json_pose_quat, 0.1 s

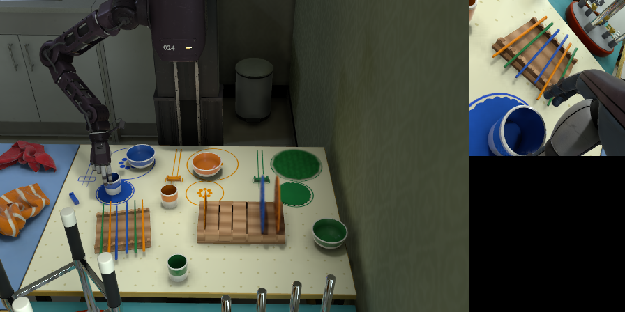R 304 -242 88, -7 -1 -100, 98 19 -7, 77, tips 12 -5 104, 20 84 105, 5 84 105, -8 33 54, -18 33 49. Base. Camera 1623 184 1177, -79 0 -61, -1 100 1
{"arm": {"position": [0.304, -0.242, 0.088], "rotation": [0.023, -0.637, -0.770, 0.026], "gripper": 0.077, "thumb": [0.012, -0.005, 0.104], "index": [0.020, 0.084, 0.105], "middle": [0.005, 0.084, 0.105], "ring": [-0.008, 0.033, 0.054], "little": [-0.018, 0.033, 0.049]}, "base": [0.000, 0.000, 0.000]}

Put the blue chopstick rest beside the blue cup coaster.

{"arm": {"position": [0.306, -0.248, 0.090], "rotation": [0.037, -0.656, -0.753, 0.041], "gripper": 0.062, "thumb": [0.012, 0.003, 0.104], "index": [0.020, 0.075, 0.105], "middle": [0.006, 0.075, 0.105], "ring": [-0.008, 0.034, 0.055], "little": [-0.018, 0.033, 0.050]}}
